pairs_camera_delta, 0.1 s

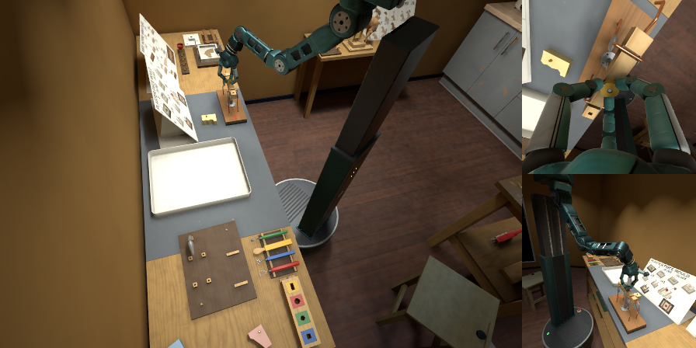R -166 -498 1402, -6 57 82, 96 -18 19, 23, tips 0 -19 152, 17 10 152, -18 10 152. Base. Camera 1863, 6 -57 -82

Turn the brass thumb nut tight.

position x=+1 y=+1 z=+0 rotation rx=-1.5 ry=+14.1 rz=+20.0 grip=-15 thumb thumb_x=+0 thumb_y=+15 thumb_z=-7 index index_x=-16 index_y=-10 index_z=-9 middle middle_x=+18 middle_y=-11 middle_z=-9 | base forward=+0 left=+0 turn_left=+0.0
